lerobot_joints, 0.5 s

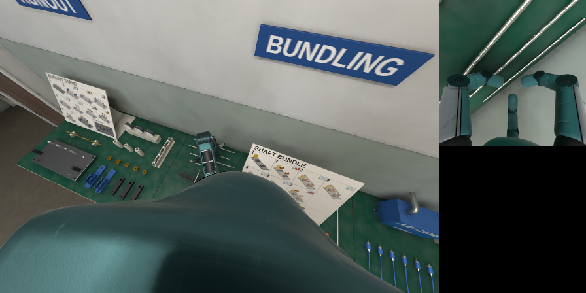R joints -29 8 98 -7 -112 16, 465 148 812, 59 0 -80, 78 23 58, 34, tips 0 -25 136, 21 12 137, -22 12 136. Torso joints 698. Base. Camera 92 17 1574, 46 13 -88, 27 -96 0
{"j1.pos": -28.6, "j2.pos": 8.2, "j3.pos": 97.8, "j4.pos": -6.8, "j5.pos": -112.5, "j6.pos": 16.0, "grip.pos": 23, "thumb_x.pos": 0.0, "thumb_y.pos": -25.5, "thumb_z.pos": 136.2, "index_x.pos": 21.5, "index_y.pos": 12.4, "index_z.pos": 136.6, "middle_x.pos": -21.6, "middle_y.pos": 12.5, "middle_z.pos": 136.2, "t1.pos": 698.0, "forward.pos": 0.0, "left.pos": 0.0, "turn_left.pos": 0.0}

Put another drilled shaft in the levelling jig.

{"j1.pos": -27.9, "j2.pos": 16.9, "j3.pos": 87.8, "j4.pos": 14.5, "j5.pos": -113.0, "j6.pos": 70.8, "grip.pos": 23, "thumb_x.pos": 0.0, "thumb_y.pos": -25.7, "thumb_z.pos": 136.3, "index_x.pos": 21.6, "index_y.pos": 12.9, "index_z.pos": 136.7, "middle_x.pos": -21.8, "middle_y.pos": 12.6, "middle_z.pos": 136.4, "t1.pos": 698.0, "forward.pos": 0.1, "left.pos": 0.0, "turn_left.pos": 0.0}
